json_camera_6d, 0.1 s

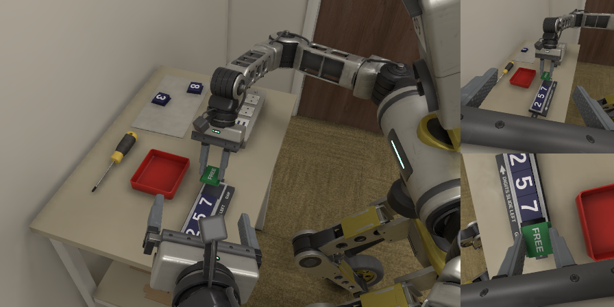R -42 42 887, -17 91 37, -95 -26 19, 35. L -38 83 516, -9 -47 88, 94 25 23, 110. Base. Camera 745, 4 -69 -72
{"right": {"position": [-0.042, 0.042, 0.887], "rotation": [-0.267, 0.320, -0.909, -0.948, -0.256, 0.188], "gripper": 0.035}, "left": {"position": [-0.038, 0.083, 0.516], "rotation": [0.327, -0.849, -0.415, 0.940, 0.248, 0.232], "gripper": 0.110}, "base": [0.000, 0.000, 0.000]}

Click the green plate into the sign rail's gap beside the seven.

{"right": {"position": [-0.039, 0.058, 0.890], "rotation": [-0.262, 0.314, -0.913, -0.950, -0.251, 0.186], "gripper": 0.023}, "left": {"position": [-0.038, 0.083, 0.516], "rotation": [0.327, -0.849, -0.415, 0.940, 0.248, 0.233], "gripper": 0.110}, "base": [0.000, 0.000, 0.000]}
